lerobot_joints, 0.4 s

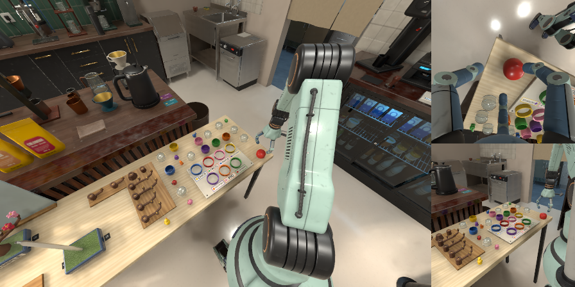R joints 47 40 103 11 35 -145, 325 -361 74, -1 4 -100, 1 100 4, 77, tips 0 -47 146, 40 23 146, -40 23 147. Torso joints 289. Base. Camera 35 169 754, 52 -34 -78, -54 -84 0
{"j1.pos": 46.7, "j2.pos": 39.9, "j3.pos": 102.6, "j4.pos": 11.0, "j5.pos": 35.3, "j6.pos": -145.0, "grip.pos": 54, "thumb_x.pos": 0.0, "thumb_y.pos": -46.9, "thumb_z.pos": 146.5, "index_x.pos": 40.3, "index_y.pos": 23.3, "index_z.pos": 146.4, "middle_x.pos": -39.9, "middle_y.pos": 23.1, "middle_z.pos": 146.7, "t1.pos": 289.3, "forward.pos": 0.0, "left.pos": 0.0, "turn_left.pos": 0.0}

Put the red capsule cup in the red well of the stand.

{"j1.pos": 51.6, "j2.pos": 49.4, "j3.pos": 86.9, "j4.pos": 17.8, "j5.pos": 56.6, "j6.pos": -159.6, "grip.pos": 54, "thumb_x.pos": 0.0, "thumb_y.pos": -46.6, "thumb_z.pos": 147.0, "index_x.pos": 40.4, "index_y.pos": 22.9, "index_z.pos": 146.0, "middle_x.pos": -40.0, "middle_y.pos": 23.0, "middle_z.pos": 146.7, "t1.pos": 289.2, "forward.pos": -0.2, "left.pos": 0.2, "turn_left.pos": 0.0}
